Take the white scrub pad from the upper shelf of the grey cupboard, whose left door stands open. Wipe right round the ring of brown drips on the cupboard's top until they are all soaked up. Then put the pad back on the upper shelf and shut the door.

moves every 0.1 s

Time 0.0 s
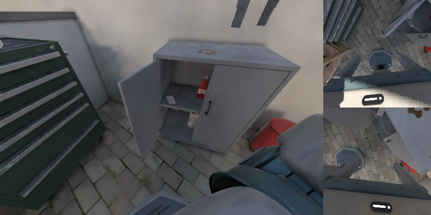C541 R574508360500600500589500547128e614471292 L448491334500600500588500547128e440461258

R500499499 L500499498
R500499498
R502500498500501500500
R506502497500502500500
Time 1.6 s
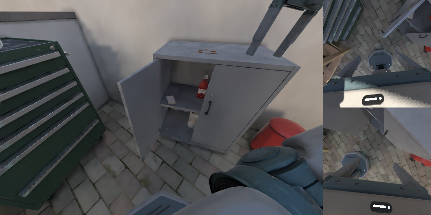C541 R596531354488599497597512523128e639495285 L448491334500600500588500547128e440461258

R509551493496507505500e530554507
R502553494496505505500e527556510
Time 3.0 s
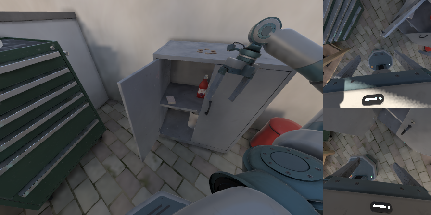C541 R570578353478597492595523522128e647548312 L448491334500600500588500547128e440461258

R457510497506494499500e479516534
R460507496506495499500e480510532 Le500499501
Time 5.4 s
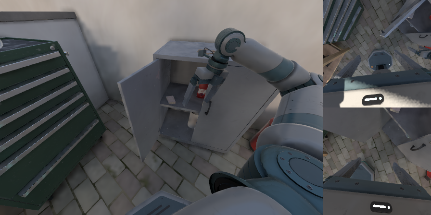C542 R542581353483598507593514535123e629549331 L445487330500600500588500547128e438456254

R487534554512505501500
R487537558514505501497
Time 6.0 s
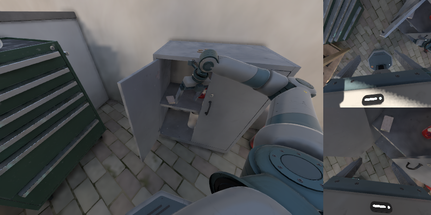C542 R535599380484595527595508530114e624555336 L445487330500600500588500547128e438456254

R486537561515506501500
R487537561515506501496
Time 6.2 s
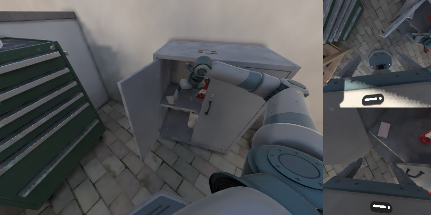C542 R533605389484593534596506527111e622558338 L445487330500600500588500547128e438456254

R486537561515505500500
R486537561514505500497
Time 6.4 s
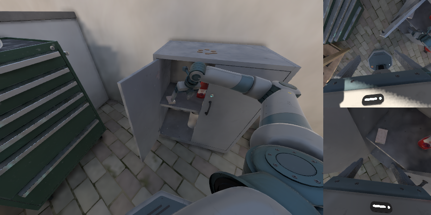C542 R531611399485590541597505525107e619561340 L445487330500600500588500547128e438456254

R486537560514505500500
R487537560514506501497e475524514
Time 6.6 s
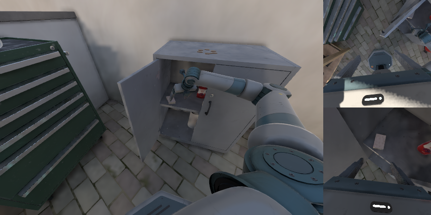C542 R529617409486587547597503522104e615565342 L445487330500600500588500547128e438456254

R487536558514506501500e475524513
R488533556514505501500e473524513
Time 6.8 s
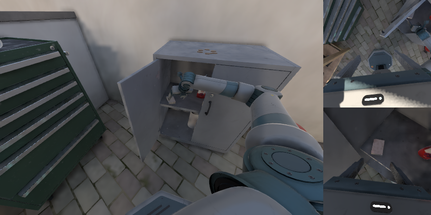C542 R527623418488583554598502519101e611569344 L445487330500600500588500547128e438456254

R489528546512504500500e476521511
R492521536509503500500
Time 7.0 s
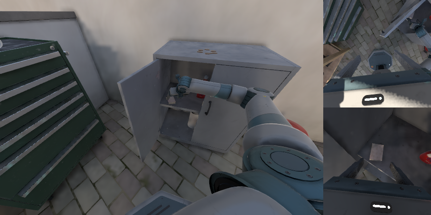C542 R525628426489580559599501517101e608572346 L445487330500600500588500547128e438456254

R495512522506502500500
hold
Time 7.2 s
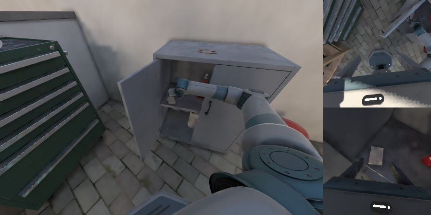C541 R527635434490578562599500515101e608578350 L448491334500600500588500547128e440460257

hold
hold
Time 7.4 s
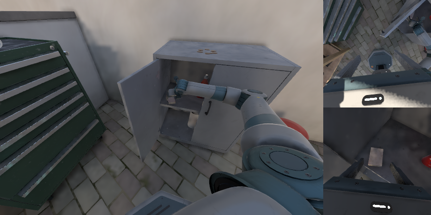C541 R527636435490577563599500515101e607579350 L448491334500600500588500547128e441460257

hold
R498503507
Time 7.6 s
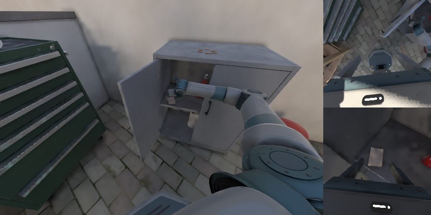C541 R527636435490577563599500515101e607579350 L448491334500600500588500547128e440460257

R496509514
R493515523
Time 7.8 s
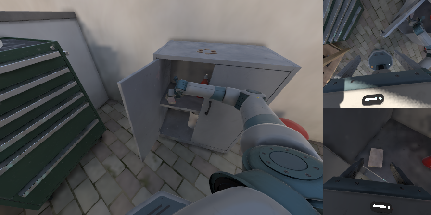C541 R527637437490577563599500515101e606579351 L448491334500600500588500547128e440460257

R492520528501501500500
R492522528
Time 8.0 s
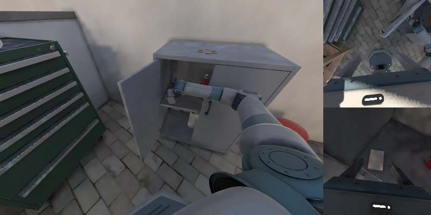C541 R526640441490577563599500515101e603581352 L448491334500600500588500547128e440460257

R494523525
R496522519
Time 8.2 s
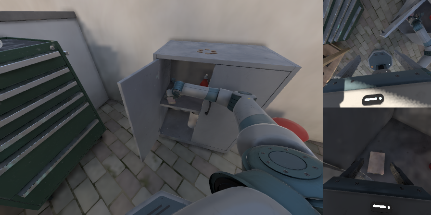C541 R525644446491577564599500514101e599583353 L448491334500600500588500547128e441460257

R497520514
R498513508
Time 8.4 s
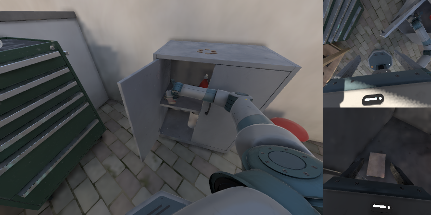C541 R524648448491577564599500514101e597585354 L448491334500600500588500547128e441460257

hold
hold
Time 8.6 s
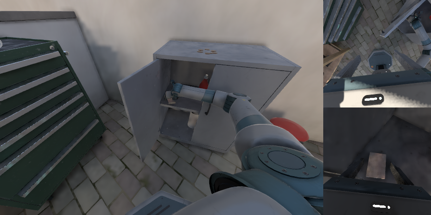C541 R524649449491576564599500514101e596586354 L448491334500600500588500547128e441460257

R500499500500500500460
R500499499500500500460
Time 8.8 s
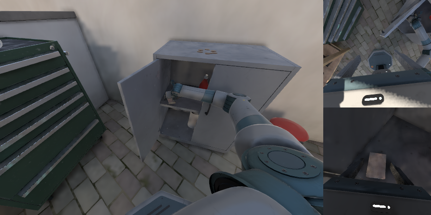C541 R524649449491576564599500514099e596586354 L448491334500600500588500547128e441460257

R500499499500500500460
R499498499500500500485
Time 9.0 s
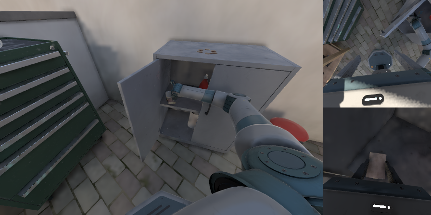C541 R524650449491576564599500514060e596586354 L448491334500600500588500547128e441460257

hold
hold
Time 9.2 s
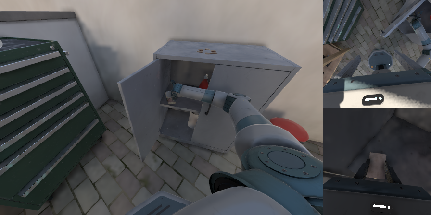C541 R524650449491576564599500514054e596586354 L448491334500600500588500547128e441460257

hold
hold
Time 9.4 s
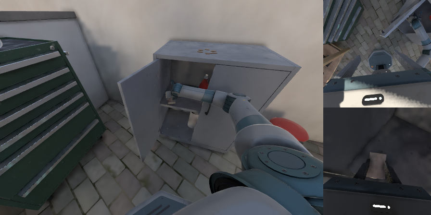C541 R524649449491577564599500514054e596586354 L448491334500600500588500547128e441460257

R502488495
R504476490
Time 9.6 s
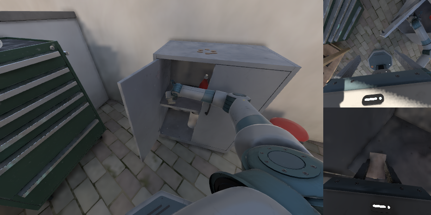C541 R524649449491577564599500514054e596586354 L448491334500600500588500547128e441460257

R506461479
R505453467e524479494
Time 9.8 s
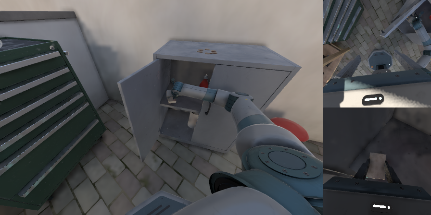C541 R525644447491576564599500514054e599584353 L448491334500600500588500547128e441460257

R502452455e527478492
R499455446
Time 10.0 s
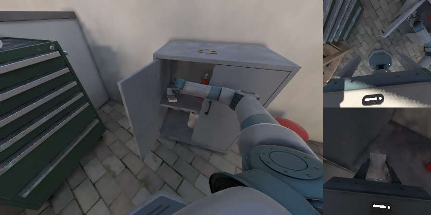C541 R525637441491576564599500514054e603580352 L448491334500600500588500547128e441460257

R496458440
R496459438
